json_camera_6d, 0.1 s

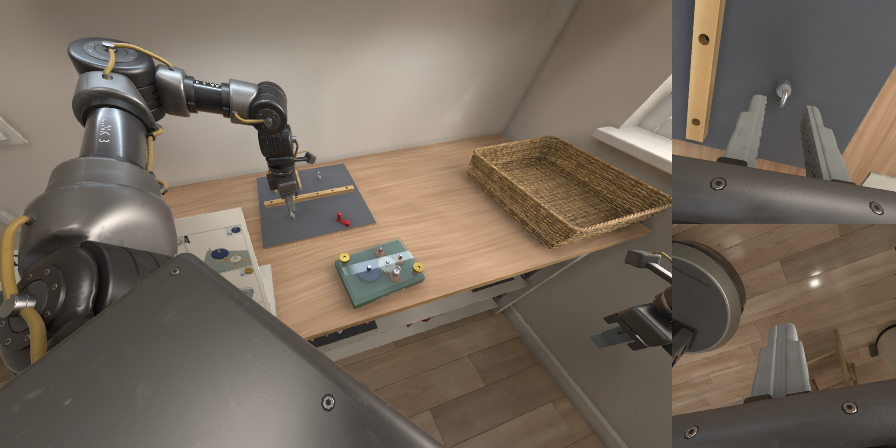R 472 204 394, 0 65 76, 99 -13 11, 0. L -142 -62 691, 0 66 75, 34 71 -62, 30. Base. Head 33 49. Camera 1391, 0 -66 -75
{"right": {"position": [0.472, 0.204, 0.394], "rotation": [-0.172, -0.744, 0.646, 0.985, -0.133, 0.110], "gripper": 0.000}, "left": {"position": [-0.142, -0.062, 0.691], "rotation": [0.939, -0.257, 0.228, 0.344, 0.710, -0.615], "gripper": 0.030}, "base": [0.000, 0.000, 0.000], "head": [0.583, 0.853]}

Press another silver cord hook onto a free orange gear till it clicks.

{"right": {"position": [0.472, 0.203, 0.394], "rotation": [-0.172, -0.744, 0.646, 0.985, -0.133, 0.110], "gripper": 0.000}, "left": {"position": [-0.142, -0.060, 0.693], "rotation": [0.944, -0.248, 0.220, 0.331, 0.713, -0.618], "gripper": 0.030}, "base": [0.000, 0.000, 0.000], "head": [0.583, 0.853]}
